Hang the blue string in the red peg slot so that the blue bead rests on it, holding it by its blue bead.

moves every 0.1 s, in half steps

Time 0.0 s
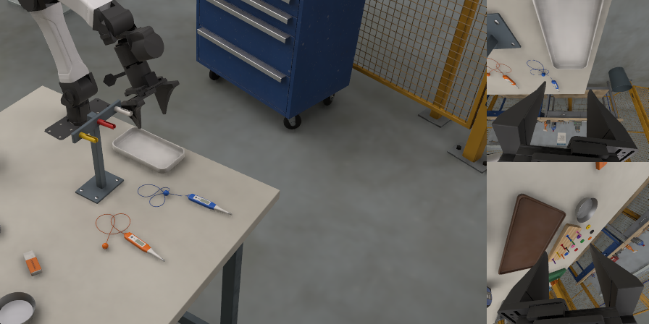C541 R365737438554575463584455531075 L454737560541585465570496571075

L500500500500500500494
L516500487499500497500
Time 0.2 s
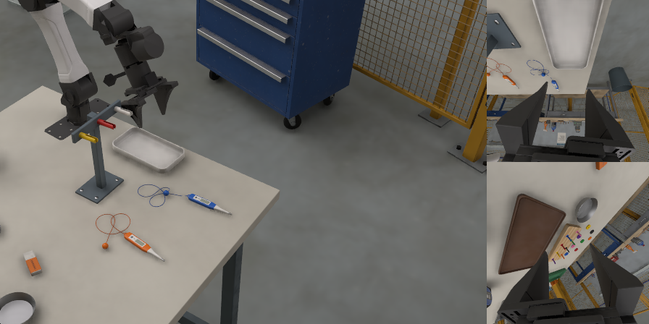C541 R365737438554575463584455531075 L454737560541585465570496571069

L544502467496502494495
L564506447494512493500
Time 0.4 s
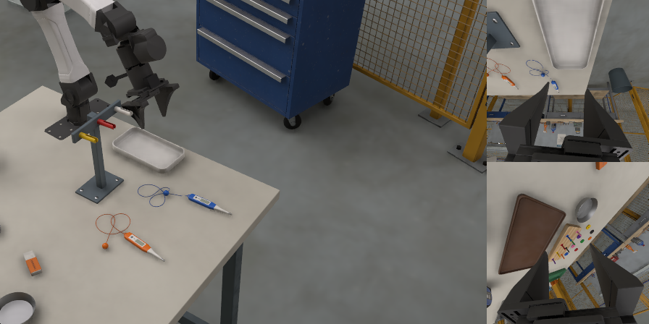C541 R365737438554575463584455531075 L456738559540585466570496571064

L571510430491526490494
L563518422490544492500
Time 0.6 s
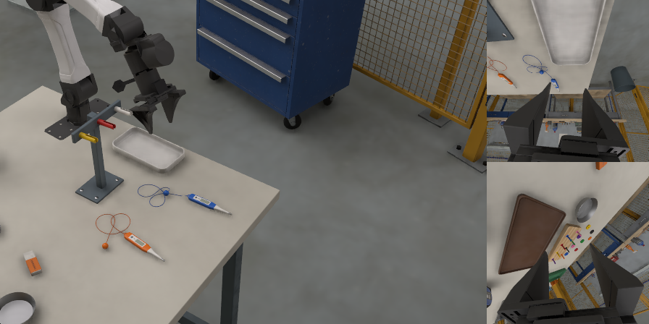C541 R365737438554575463584455531075 L461740554539585464573496568058

L549530419490556492495
L537538418490562494500
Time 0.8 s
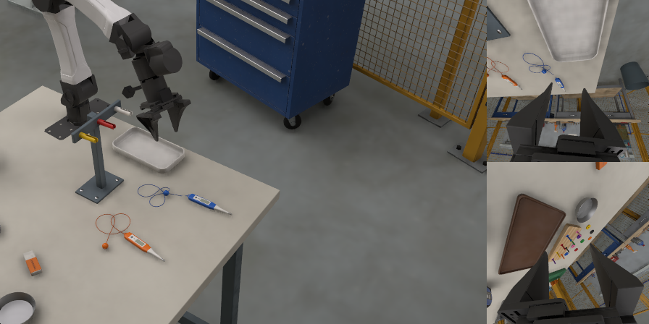C541 R365737438554575463584455531075 L464743549534584459580496560053

L523542421490564494494
L515540422489562495500
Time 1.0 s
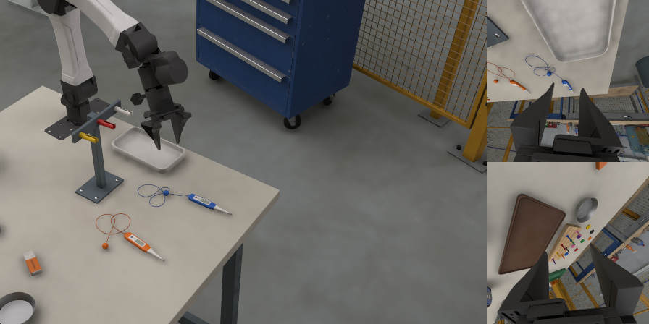C541 R365737438554575463584455531075 L465747545528584453588497548047

L508540423489562495494
L504536424491560496500
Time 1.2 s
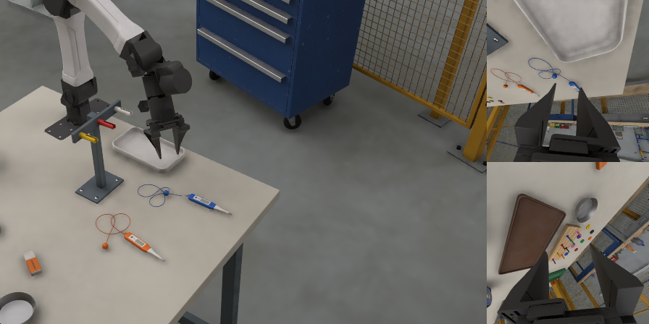C541 R365737438554575463584455531075 L466750540521583449593498536041

L500536422491560496495
L499532426493556497500
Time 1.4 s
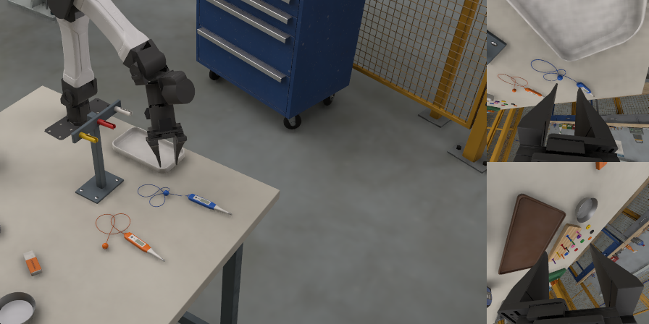C541 R365737438554575463584455531075 L465753535514583446597499524036

L497530436494548500500
L496522448495540502500
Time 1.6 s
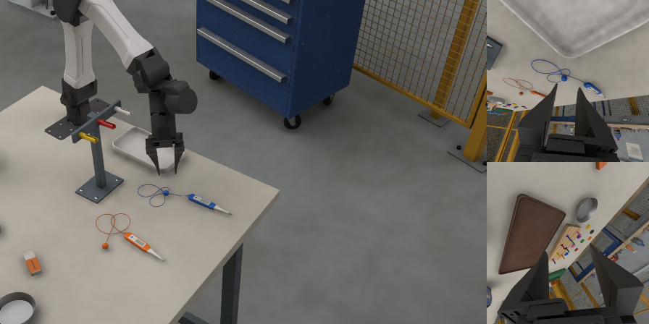C541 R365737438554575463584455531075 L465756530508583444599499513036

L497516462497530503500
L495512476
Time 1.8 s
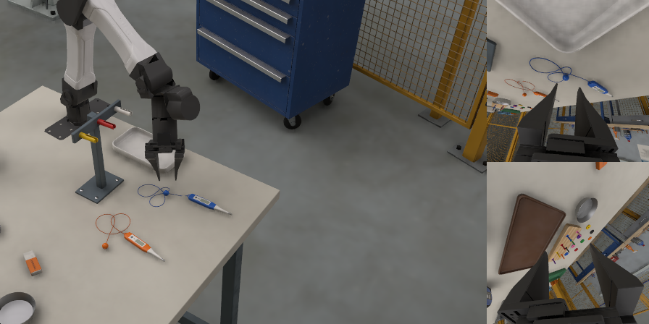C541 R365737438554575463584455531075 L466757527504582443600500506036

L492508488
hold
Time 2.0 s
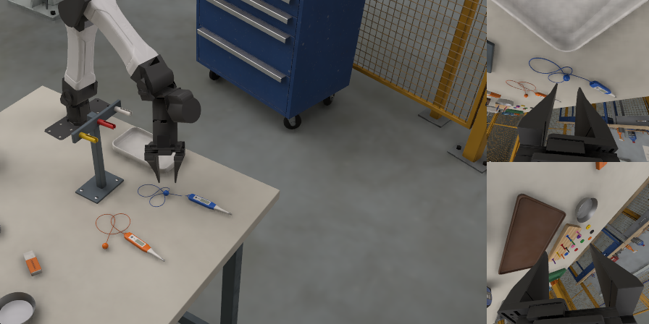C541 R365737438554575463584455531075 L465758527502582443600500504036

hold
L495502496499504502492
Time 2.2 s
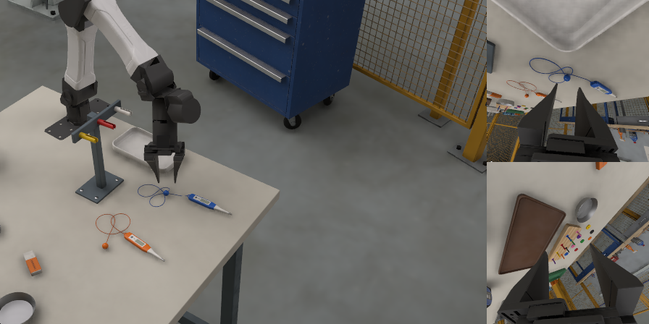C541 R365737438554575463584455531075 L465758526502582443600500503036

L499510487500500500500
L504518476499496497500
